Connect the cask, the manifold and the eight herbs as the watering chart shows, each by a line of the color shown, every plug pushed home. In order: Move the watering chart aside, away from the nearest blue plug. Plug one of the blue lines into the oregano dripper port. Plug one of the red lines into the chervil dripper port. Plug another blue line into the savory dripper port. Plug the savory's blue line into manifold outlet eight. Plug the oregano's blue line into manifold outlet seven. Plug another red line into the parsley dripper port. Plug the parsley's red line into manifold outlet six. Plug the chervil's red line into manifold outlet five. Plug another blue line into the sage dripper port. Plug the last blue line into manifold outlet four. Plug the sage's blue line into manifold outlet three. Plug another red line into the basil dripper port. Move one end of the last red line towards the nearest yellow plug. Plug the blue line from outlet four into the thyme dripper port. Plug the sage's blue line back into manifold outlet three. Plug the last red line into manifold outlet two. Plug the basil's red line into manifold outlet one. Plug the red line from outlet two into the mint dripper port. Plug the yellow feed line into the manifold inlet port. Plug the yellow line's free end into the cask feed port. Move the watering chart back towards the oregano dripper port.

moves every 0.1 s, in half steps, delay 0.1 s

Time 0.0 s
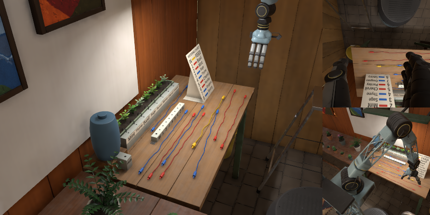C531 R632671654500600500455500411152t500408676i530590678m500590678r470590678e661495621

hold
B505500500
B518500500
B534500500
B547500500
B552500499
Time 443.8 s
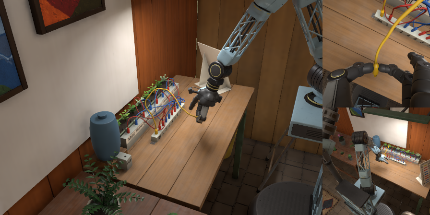C531 R533707556464593504508498600008t500482657i530594676m500514659r470595676e619545538

R418490403507526540500e470522460
R414492408508526542500e460530457
R410492415510524543500e452542442
R408492417514522544500e448556422
R405494420518522545500
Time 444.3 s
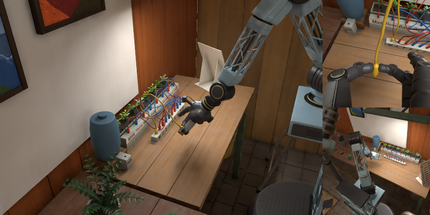C531 R512705532438576521531499595008t500482657i530594676m500514659r470595676e611551524

R402494429519520543500
R399494441521518544500
R395492454522516544500
R390492472523516542500
R384488483524516540500
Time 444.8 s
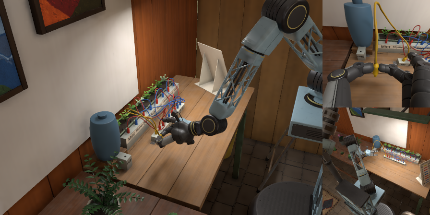C531 R486702515422545544548498588008t500482657i530594676m500514659r470595676e597571502

R383486486524514538500e433618451
R386490485525512536500e425620480
R400508493522510531500e428622491
R416530502518508524500
R442546506514504517500
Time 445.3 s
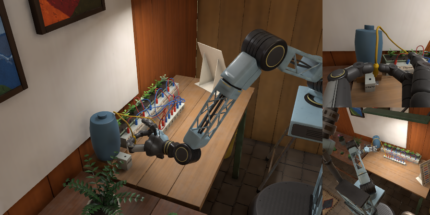C531 R458699511420511560560498580008t500482657i530594676m500514659r470595676e580600492

R463548512
R483534516503498505500
R493514510501498502500
R499502504
hold
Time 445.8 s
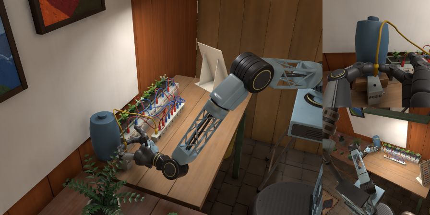C531 R449708513421501562562498579008t500482657i530594676m500514659r470595676e573617490

hold
hold
hold
R499516502
R499532502
R499536502
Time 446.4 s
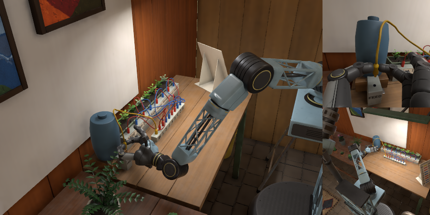C531 R449709513421501561561498579008t500482657i530594676m500514659r470595676e572617491

R502526501
R502516501
R500510500
hold
hold
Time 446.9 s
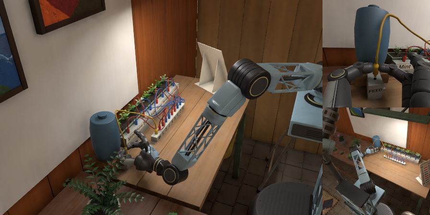C531 R449716513421500561561498579008t500482657i530594676m500514659r470595676e571623490

hold
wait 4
R499506502
R499510502
R498512501
R498510501
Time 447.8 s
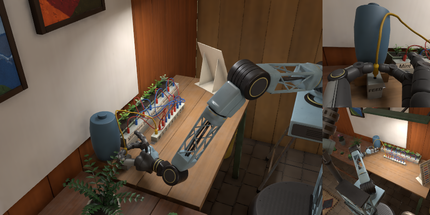C531 R449717514421501561561498579008t500482657i530594676m500514659r470595676e571624490

R499510502
R499508504
R499506502
R500506500
R501506498
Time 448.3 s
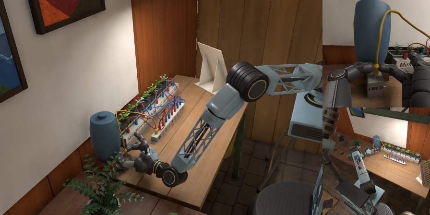C531 R449719514421501561561498579008t500482657i530594676m500514659r470595676e570626491

R502506499
hold
hold
hold
hold
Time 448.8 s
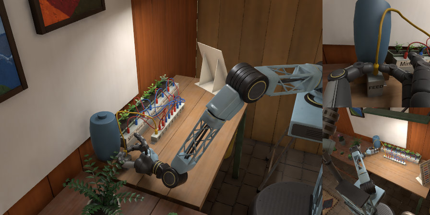C531 R449720514421500561561498579008t500482657i530594676m500514659r470595676e570626490

R500508500
R500512500
R502516501
R502518501
R502522501
R502524501
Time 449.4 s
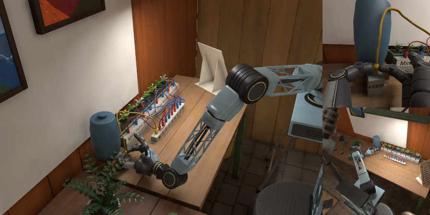C531 R449721514421500561561498579008t500482657i530594676m500514659r470595676e569628490

R502524501
Rt500513494m500479488
hold
hold
hold
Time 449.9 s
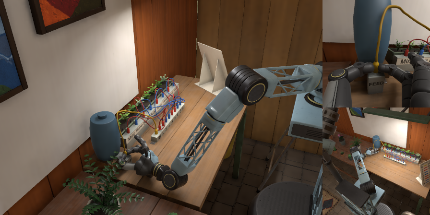C531 R449723514421501561561498579007t500483657i530594676m500514659r470595676e569629490

R500504500t500509495m500483491
R500500500t500503498m500494497
Rt500499500m500499500
R500498500m500501500
Rt500499500
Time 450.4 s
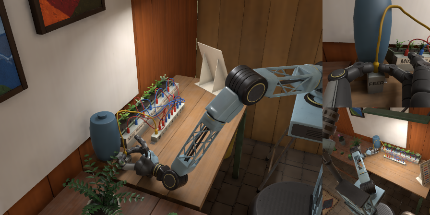C531 R449723514421501561561498579009t500482657i530594676m500515660r470595676e569629490

R499498502m500501499
R499498502t500497499m500502499
R499496502t500493501i500510495m500507500r500510495
R499494502t500492501i500519489m500507500r500517491
R499492504t500496501i500520488m500504501r500520488
R497490503t500499500i500519487r500516489
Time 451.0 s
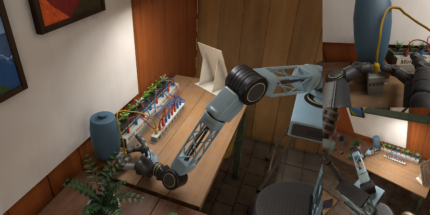C531 R449722514421501561561498579021t500477658i530603672m500521660r470604672e569628491

R497490503i500513491r500513490
Ri500508494r500509493
Ri500504497r500506495
hold
Ri500502498
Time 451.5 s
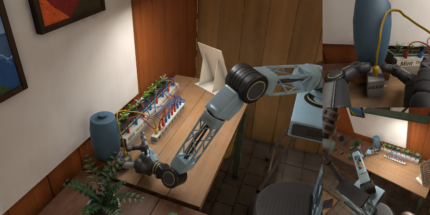C531 R448720514421501561561498579023t500475658i530623658m500522660r470624658e569627491

hold
Rr500501499
Ri500503497
Ri500503497
Rr500502498
hold
Rt500498501m500502500
Rt500495501m500505500
Rt500492500m500509500
Rt500489501m500510500
Rm500508500
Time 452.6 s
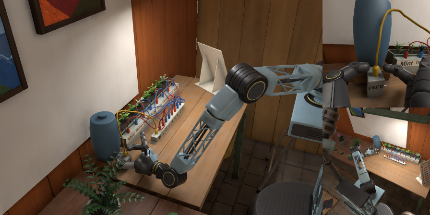C531 R448721514421501561561498579035t500470658i530622659m500528660r470623659e569627491

hold
Rt500498500
Rt500499499
R502496499
R515486490e513484485
R530474477e520468481
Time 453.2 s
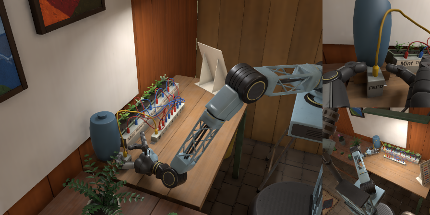C531 R448720514421501561561498579048t500463658i530622659m500535660r470623659e569627491

R549458462495500494500e529434486
R560448457491502487500e538408490
R570440454485502481500e553388491
R575442451482502476500e558380502
R578440454479502473500e556376521
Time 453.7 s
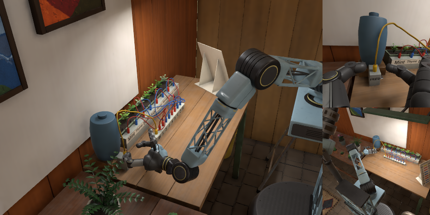C531 R461710505421510561561498579048t500463658i530622659m500535660r470623659e578609487

R582440455477502470500
R577444458481502473500
R570450462483502478500
R557460471488504484500
R544468479493502490500
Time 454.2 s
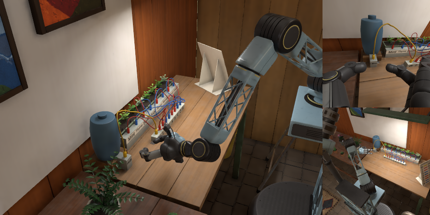C531 R480697494426536557561498580048t500463658i530622659m500535660r470623659e592581494

R524484488496502493500
R510494495
hold
hold
hold
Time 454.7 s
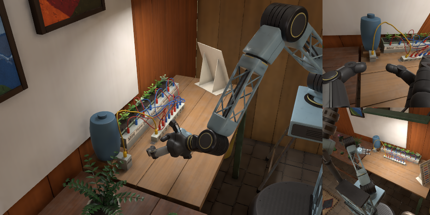C531 R486693490429542556561498579048t500463658i530622659m500535660r470623659e596575496

Rt500495506i500499500m500505505r500499501
Rt500480516i500489508m500522515r500488509
Rt500463519i500478514m500541518r500476515
Rt500456513i500481512m500545511r500477515
Rt500466504i500489505m500528503r500479510
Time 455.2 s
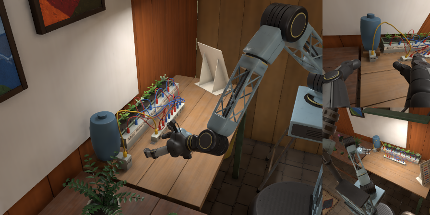C531 R486693490429542557562498579106t500437676i530602674m500567678r470606670e596575496

Ri500498500r500488506
Rt500490497m500506499
Ri500504497
R499498502t500500499i500499498m500499500r500498500
R500476506500498500500t500506500i500496498m500493500r500494500
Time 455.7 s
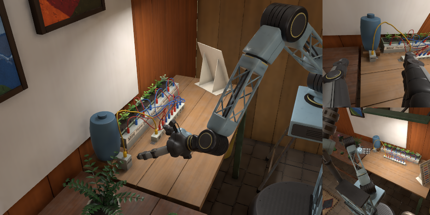C531 R486693490429542557562498579152t500409676i530590680m500590678r470591678e596575496

R500450515499494498500t500509500i500492498m500490500r500492500
R502434544500488494500t500511500i500492498m500490500r500490500
R500436579499484489500t500509500i500492499m500490500r500490500
R498446606503478484500t500507499i500491499m500490499r500490499
R497452616503476482500t500506499i500491499m500489499r500490499e548430585
